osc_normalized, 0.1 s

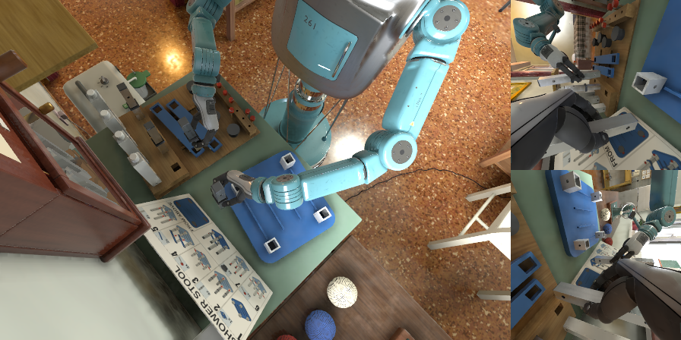R 560 -116 925, 62 -21 -75, 28 96 -4, 19, tips 14 30 124, 21 64 125, 4 64 125. L 648 70 925, 66 -19 -72, 29 96 1, 19, tips 15 -30 124, 21 -63 125, 4 -64 125. Base. Camera 766 217 1732, -29 -15 -95, -63 77 7

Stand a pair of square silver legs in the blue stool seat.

[0.000, 0.000, 0.000, 0.000, 0.000, 0.000, 0.91, 0.000, 0.000, 0.000, 0.000, 0.000, 0.000, 0.000, 0.000, 0.000, 0.000, 0.000, 0.000, 0.000, 0.000, 0.000, 0.92, -0.008, 0.002, -0.003, 0.000, 0.000, 0.000, 0.000, 0.000, 0.000, 0.006, 0.150, 0.016]
